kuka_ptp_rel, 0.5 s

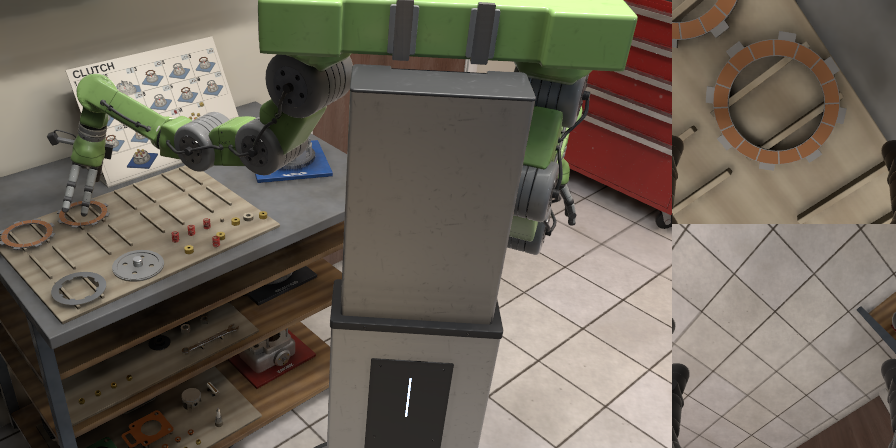R joints 20 -38 63 93 107 163 -3, 349 -296 86, 0 0 -100, 0 100 0, 126, tips 18 -74 147, 18 74 147, -18 74 147, -18 -74 147. L joints 60 30 30 40 136 106 -86, 350 745 73, -4 27 -96, 99 14 0, 126, tips 18 98 131, 18 -104 128, -18 -76 146, -18 75 146. Torso joints 730. Base. Camera -1082 102 976, 83 3 -55, 6 -100 3

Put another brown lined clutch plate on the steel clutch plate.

L: PTP_REL {A1 2.35, A2 1.65, A3 -1.90, A4 -1.13, A5 3.23, A6 -3.93, A7 -4.66}
